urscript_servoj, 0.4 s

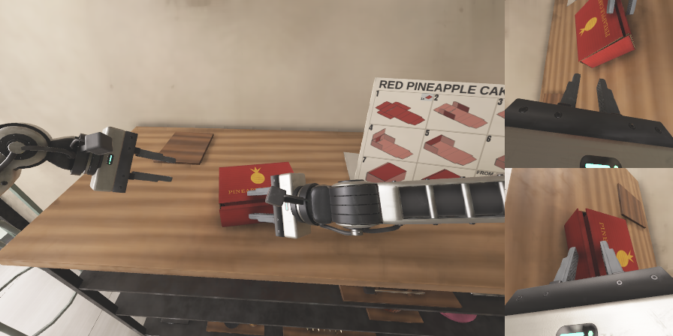R joints 83 46 -102 129 -149 36 -2, 413 -5 928, 47 68 -56, 72 8 69, 39. L joints 28 59 -18 118 -89 62 -83, 457 186 993, 43 -70 -57, -69 16 -71, 30. Torso joints 381. Base. Head 0 39. Camera 126 0 1265, 78 0 -63, 0 -100 0
servoj([1.4474, 0.8108, -1.7874, 2.2487, -2.5936, 0.6268, -0.0356]) # right
rq_move(164) # right
servoj([0.4854, 1.0238, -0.3097, 2.0591, -1.5573, 1.0891, -1.4448]) # left
rq_move(186) # left
set_torso([0.381])
set_base([0.000, 0.000, 0.0000])
set_head([0.0010, 0.6820])

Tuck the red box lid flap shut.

servoj([1.4188, 0.8153, -1.7848, 2.2544, -2.6273, 0.6309, -0.0284]) # right
rq_move(168) # right
servoj([0.4858, 1.0234, -0.3100, 2.0583, -1.5572, 1.0894, -1.4452]) # left
set_base([0.000, 0.000, 0.0001])
set_head([-0.0002, 0.6820])
